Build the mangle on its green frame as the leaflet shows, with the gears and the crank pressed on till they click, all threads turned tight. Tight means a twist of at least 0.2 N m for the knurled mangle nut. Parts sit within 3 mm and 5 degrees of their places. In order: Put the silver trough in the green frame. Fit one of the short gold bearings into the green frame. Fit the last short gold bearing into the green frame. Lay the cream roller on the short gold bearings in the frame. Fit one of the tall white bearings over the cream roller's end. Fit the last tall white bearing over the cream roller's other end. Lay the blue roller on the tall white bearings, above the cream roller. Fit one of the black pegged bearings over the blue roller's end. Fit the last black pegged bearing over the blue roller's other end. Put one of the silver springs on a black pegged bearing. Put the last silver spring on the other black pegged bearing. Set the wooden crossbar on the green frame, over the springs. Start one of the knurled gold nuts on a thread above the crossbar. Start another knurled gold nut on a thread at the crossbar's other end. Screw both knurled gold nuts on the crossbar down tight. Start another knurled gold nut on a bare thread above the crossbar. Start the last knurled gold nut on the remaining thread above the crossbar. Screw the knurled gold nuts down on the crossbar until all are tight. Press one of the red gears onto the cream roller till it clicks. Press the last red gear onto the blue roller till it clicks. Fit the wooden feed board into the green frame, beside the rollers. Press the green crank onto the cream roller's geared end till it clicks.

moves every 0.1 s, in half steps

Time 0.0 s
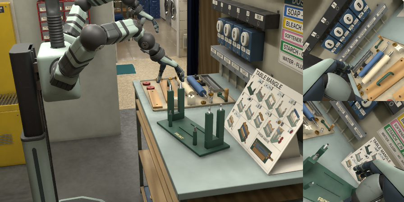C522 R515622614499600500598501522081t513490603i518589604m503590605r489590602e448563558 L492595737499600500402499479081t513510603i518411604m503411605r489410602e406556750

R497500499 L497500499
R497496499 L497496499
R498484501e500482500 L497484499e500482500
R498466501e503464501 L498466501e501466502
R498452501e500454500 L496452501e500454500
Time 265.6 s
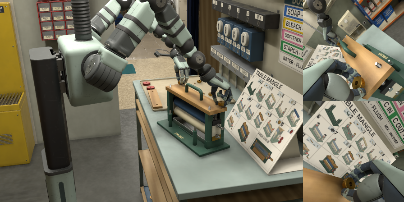C522 R564635579500600497599499488018t513524604i520556605m505555605r492536546e501533560 L529635645500600494458506591018t513477604i521446606m505447605r492463547e464547681

R496500501498534501500 L497502503501534502500
R496500501498534501500 L497502503503534501500
R497500503500536500500 L497502503503534501500
R497500503500536500500 L499502503501536502500
R496500501500534500500 L499502503501536502500
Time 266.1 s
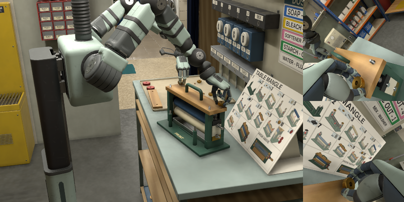C522 R564635579499600497590499457018t514524604i520556605m505555605r492536546e500537567 L529635645498600494489505599018t512477604i521446606m505447605r492463547e470551678

R497500503500534500500 L496502501503534501500
R497500503500534500500 L496504501503534501500
R496500501500534500500 L496502501501534502500
R496500501500536500500 L498502501501534502500
R497500503501536502500 L498504501503536501500
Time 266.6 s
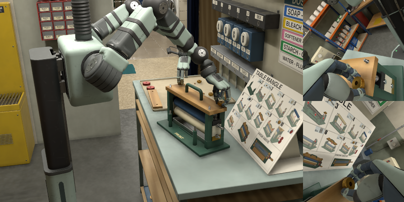C522 R564635579499600497574499433018t514524604i520556605m505555605r492536546e501541573 L529635645496600495518506598018t512477604i521446606m505447605r492463547e476556674

R497500503501534502500 L496502501503536501500t501482494i497515495m500510496
R496500501500534500500 L496502501503534501500
R496500501500524500500 L496504501501522502500
hold
hold
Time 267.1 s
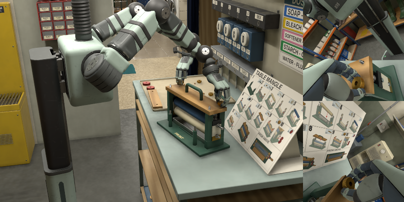C522 R564635579498600498553499415018t514524604i520556605m505555605r492536546e503545576 L529635645495600496543506590018t512477604i520446606m505447605r492463547e480559671

Rt501517494i499490497m499491496 L498502501502500499500t501484495i499513496m500508496
Rt500507498i500496499m500496499 Lt500493499i500505499m500504499
Rt500499500i499500500m501500500 Lt500501500i499500500m500499500
Ri499500500m501501500 L496502501501500502500i499499500
Rt500499500i499500500 Lm500499500
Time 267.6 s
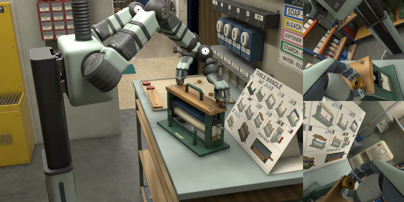C522 R563635579498600498553499415022t514523604i520558606m506556606r492536546e503545576 L529635646495600497544505590021t512479605i520444606m505445605r492463547e480559671

Rt500499500i500501500m500500499 L498504501t500501500i500499500
Rt500498500i500502500m499502500 Lt500502500i500498500m500498500
R498502501t500494500i500506500m499506500r500499502 Lt500506500i500494499m500494500r500501502
Rt499493500i500507499m499508499r500499504 Lt501507500i500492499m500490499r500501504
Ri500504499m500506499r500498506 Lt501505500i500494500m501493500r500501504
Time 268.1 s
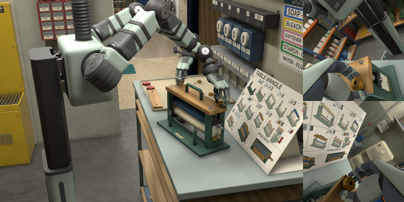C522 R563635580497600498553500416032t514518604i520563605m505562605r492535548e503545576 L529636646494600497543505590032t512483605i520439605m505439605r492464549e480560671

Rt499497500i500501500m500502500r500498505 Lt501502500i500498500m501497500r500501505
Ri500499500r500499505 Lr500501504
Lm500501500r500501504
R497500499500488500500i500499500 L497500499500488500500
R497500499500474500500 L497500499500474500500
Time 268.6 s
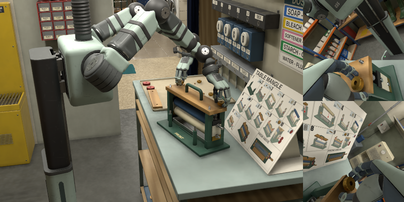C522 R564635580497600498556500417036t513515604i520564605m505564605r492533555e503545575 L529636646494600497540505591036t513485605i520436605m505436605r492466555e480559671

R497500499500466500500 L496500501500466500500
R497500499500464500500 L496500501500464500500
R497502499500466500500 L498500501500466500500
R497502499501466497500 L500502500500466500500
R497502499502464499500 L499502498499466498500
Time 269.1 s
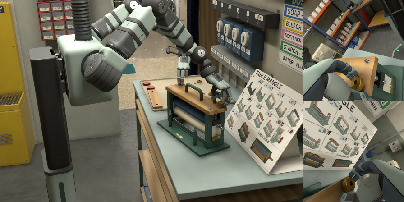C522 R563636580498600497579499439036t513515604i520564605m505564605r492533555e501539571 L529636646495600495510505599036t513485605i520436605m505436605r492466555e474554675

R497500499500464500500 L497500499499464498500
R497500499500466500500 L496500499500464500500
R499500498500466500500 L498500501500466500500e476486516
R499500498500466500500 L498502501500466500500
R499500498499464498500 L497500499500466500500
